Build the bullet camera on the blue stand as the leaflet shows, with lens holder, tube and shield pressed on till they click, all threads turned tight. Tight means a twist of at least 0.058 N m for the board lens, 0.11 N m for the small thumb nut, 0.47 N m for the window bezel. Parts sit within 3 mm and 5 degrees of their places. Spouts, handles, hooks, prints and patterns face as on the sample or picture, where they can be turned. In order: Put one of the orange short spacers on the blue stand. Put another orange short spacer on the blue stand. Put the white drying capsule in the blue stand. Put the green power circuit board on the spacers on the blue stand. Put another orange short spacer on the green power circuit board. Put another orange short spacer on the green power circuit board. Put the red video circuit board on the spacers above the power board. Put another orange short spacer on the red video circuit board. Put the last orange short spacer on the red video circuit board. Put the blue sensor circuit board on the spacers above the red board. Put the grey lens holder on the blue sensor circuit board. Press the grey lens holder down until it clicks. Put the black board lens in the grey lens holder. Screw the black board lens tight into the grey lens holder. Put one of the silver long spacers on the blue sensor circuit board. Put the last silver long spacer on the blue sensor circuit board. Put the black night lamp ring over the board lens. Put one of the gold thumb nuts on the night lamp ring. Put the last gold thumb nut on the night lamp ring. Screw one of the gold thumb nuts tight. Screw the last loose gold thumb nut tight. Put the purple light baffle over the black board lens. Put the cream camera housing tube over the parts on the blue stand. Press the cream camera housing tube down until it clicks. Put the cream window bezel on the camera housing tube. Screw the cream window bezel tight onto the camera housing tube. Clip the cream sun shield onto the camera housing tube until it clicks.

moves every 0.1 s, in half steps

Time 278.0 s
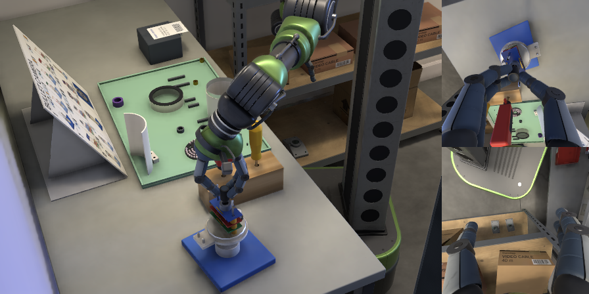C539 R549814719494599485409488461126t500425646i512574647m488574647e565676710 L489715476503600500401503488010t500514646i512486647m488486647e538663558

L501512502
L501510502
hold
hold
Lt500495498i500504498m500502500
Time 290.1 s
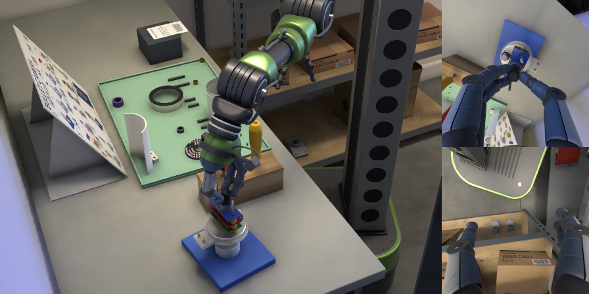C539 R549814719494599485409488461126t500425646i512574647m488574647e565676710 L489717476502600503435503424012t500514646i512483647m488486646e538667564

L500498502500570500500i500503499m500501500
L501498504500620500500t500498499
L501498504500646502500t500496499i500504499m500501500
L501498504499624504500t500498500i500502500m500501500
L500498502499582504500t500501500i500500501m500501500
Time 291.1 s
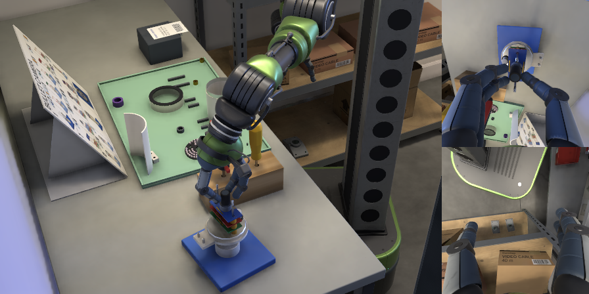C539 R549814719494599485409488461126t500425646i512574647m488574647e565676710 L490717476503600503420505440019t500518646i512481647m488483647e538666562

L500496500497418503500t500495498i500507498m500504499
L498498500498486501500t500495500i500505500m500505500
L498498501498558500500t500501500i500499500
L500498502500612500500t500499500i500501500m500499500
L501498504500642500500t500498499i500502499m500499500
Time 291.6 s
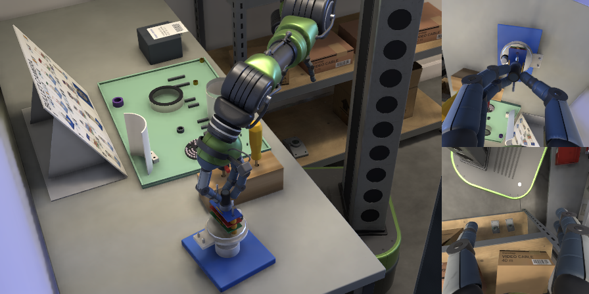C539 R549814719494599485409488461126t500425646i512574647m488574647e565676710 L489718476504600502412505453013t500515645i512484647m488487646e538666563

L501498504500630502500t500499500i500501500m500499500
L501496502499592504500m500501500
L501496502499524504500t500502500i500498500m500499500
L502496500500446502500t500503500i500497500m500497500
L502496500500388500500t500505500i500495500m500496500
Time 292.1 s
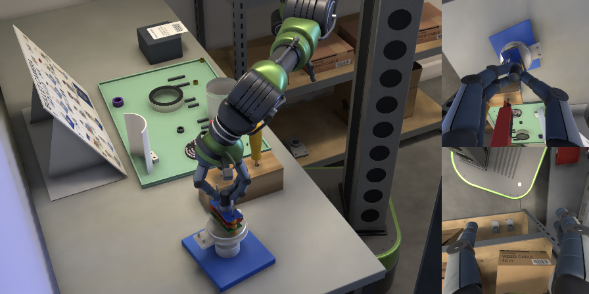C539 R549814719494599485409488461126t500425646i512574647m488574647e565676710 L489718476504600501402504480016t500517645i512482647m488485646e538663558

L502496500500360500500i500498500m500495500
L500494498498370501500t500495500i500505500m500504500
L500496498497408503500t500495500i500505500m500504500
L500498500498470501500t500495500i500505500
L500498502498544500500t500496500i500505500m500503500
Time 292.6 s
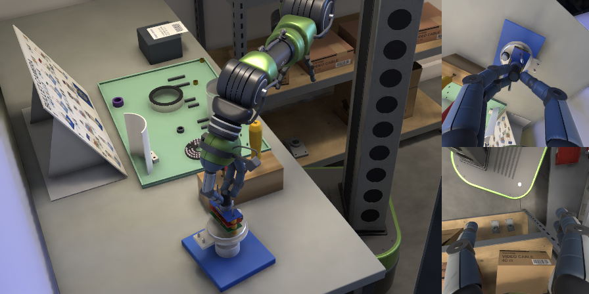C539 R549814719494599485409488461126t500425646i512574647m488574647e565676710 L489717476502600503433503426012t500515646i512484647m488487646e538667565

L499498504500602500500t500497499i500503499m500501500
L501498504500638500500
L501498504500638502500t500499499i500501499
L500498502499600504500t500501500i500501500
L500498502499540504500t500502501i500499501m500499500
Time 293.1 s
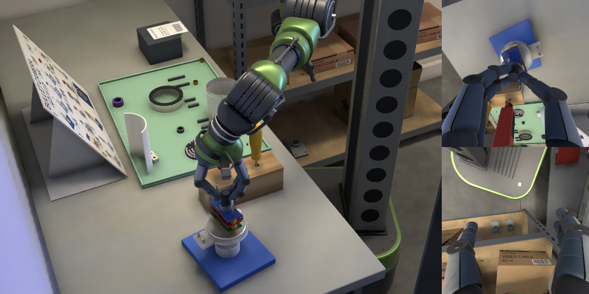C539 R549814719494599485409488461126t500425646i512574647m488574647e565676710 L489718476504600500400504491012t500515645i512484647m488488646e538663557

L500496500500460502500t500503500i500497500m500497500
L502496500500400500500t500504500i500496500m500495500
L502496500500364500500t500505500i500496500m500495500
L502494500498364501500t500497500i500504499m500501500
L500496500497400503500t500495499m500504500
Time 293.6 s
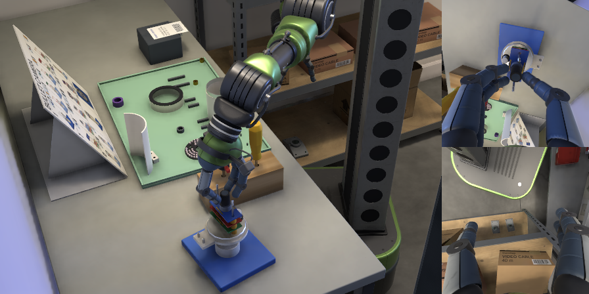C539 R549814719494599485409488461126t500425646i512574647m488574647e565676710 L490717476503600503426505433017t500518646i512483647m488484646e538666563

L500496498497456503500t500495499i500506499
L500498500498530501500t500498500i500502500m500501500
L500498502500592500500t500497499i500502499m500501499
L501498504500632500500
L501498504500642502500t500498499
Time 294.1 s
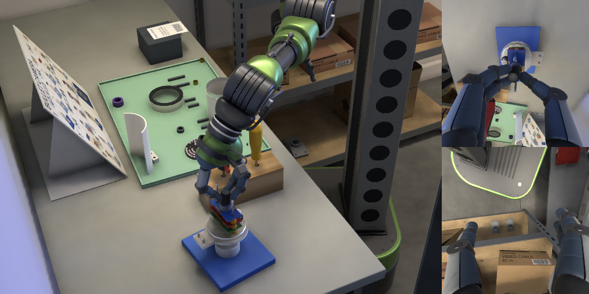C539 R549814719494599485409488461126t500425646i512574647m488574647e565676710 L489718476504600502411505454012t500515645i512485646m488487646e538665561

L501498504499608504500t500501500i500500501m500500501
L500498502499556504500t500502501i500499501m500499501
L500496500500476502500t500503500i500497500m500497500
L500496500500410500500t500504500i500496500m500496500
L502496500500368500500t500504500m500496500
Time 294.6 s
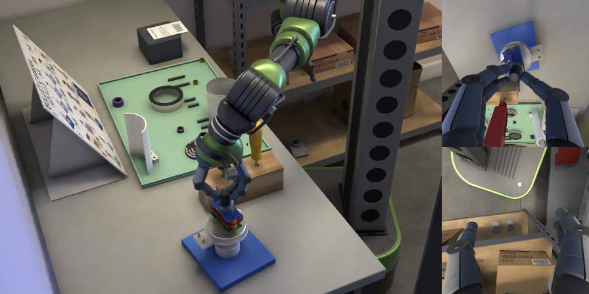C539 R549814719494599485409488461126t500425646i512574647m488574647e565676710 L489718476504600502405504470018t500518645i512482647m488484646e538664559

L504494501498360501500i500498500m500496500
L502494500497396503500
L500496498497440503500
hold
L500498500
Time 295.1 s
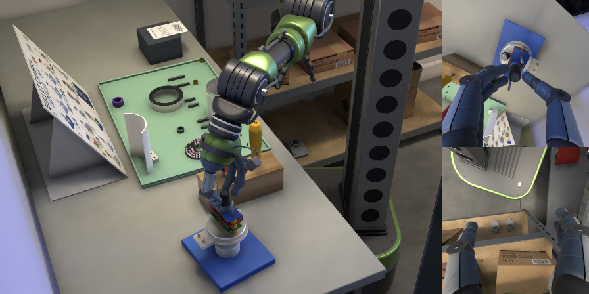C539 R549814719494599485409488461126t500425646i512574647m488574647e565676710 L489717475501600503436503423022t500520645i512481647m488481646e538667565

hold
hold
hold
L503498503500496500500t500495500i500506500m500504500
L501498502500498500500
L501500502500538498500t500495500i500506500m500504500
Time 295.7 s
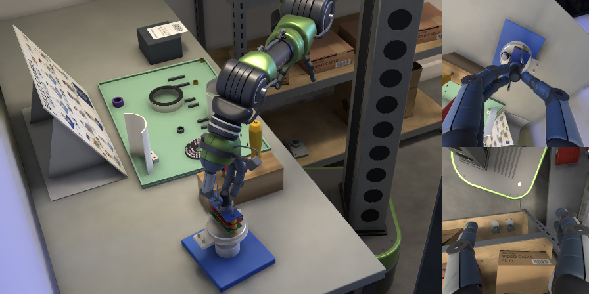C539 R549814719494599485409488461126t500425646i512574647m488574647e565676710 L489717475501600503437503423016t500517645i512484647m488483646e538667565

L499498504500588498500t500495500i500505500m500504500
L501498504500628500500t500501500i500501499m500504500
L501498504500644502500t500500499i500501499m500501500
L501498502499616504500t500500499m500499500
Lt500499500i500499500m500497500
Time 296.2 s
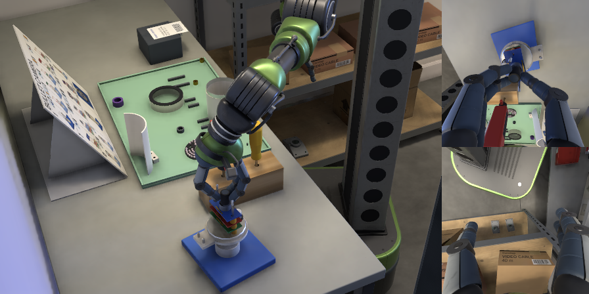C539 R549814719494599485409488461126t500425646i512574647m488574647e565676710 L489718476504600501401504486013t500516645i512486647m488486646e538663558

L500496500500490502500t500502500i500497500m500496500
L500496500500420500500t500504500i500496500m500495500
L502496500500374500500i500495500
L504496501498358501500t500497500i500503500m500502500
L502494500497384503500i500505500m500505500
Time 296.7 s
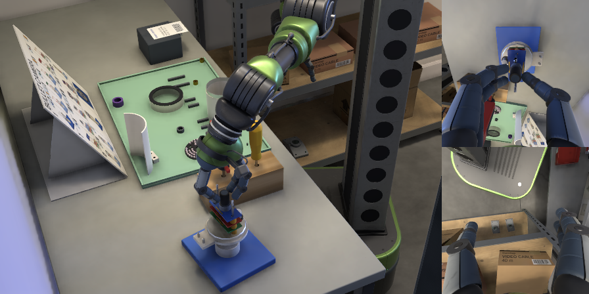C539 R549814719494599485409488461126t500425646i512574647m488574647e565676710 L490718476504600503417505445020t500519645i512482647m488482646e538666562

L500496498495428503500
L498498500498502501500t500496500i500505500m500505500
L500498502500570500500t500498499i500502499m500501499
L501498504500620500500t500497498i500503498m500501499
L501498504500644500500t500498499i500502499
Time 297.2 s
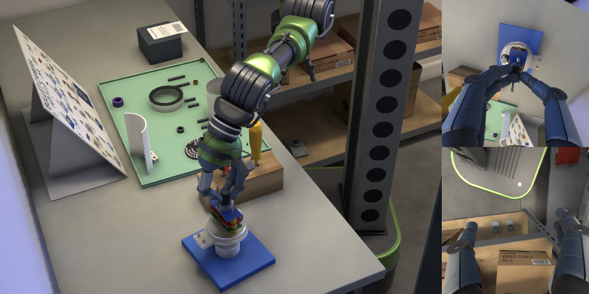C539 R549814719494599485409488461126t500425646i512574647m488574647e565676710 L489718476504600502416504446012t500515645i512486647m488486646e538666562

L501498504499624504500t500499500i500501500
L500496502499582504500t500501501i500500501m500500501
L500496500500506502500t500502501i500498501m500498501
L500496500500434500500t500503500i500497500m500497500
L502496500500380500500t500504500i500496500m500495500
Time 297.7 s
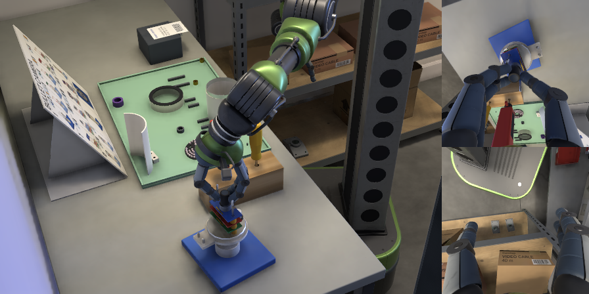C539 R549814719494599485409488461126t500425646i512574647m488574647e565676710 L489718476504600501400504491014t500516646i512485648m488486647e538663558

L504496501500358502500t500501500i500499500m500499500
L502496499497376503500t500497499i500504499m500501500
L500496498497418503500t500494498i500506498m500504499
L498498500498486501500t500494500i500506499m500505500
L498498501498558500500t500501500i500501500
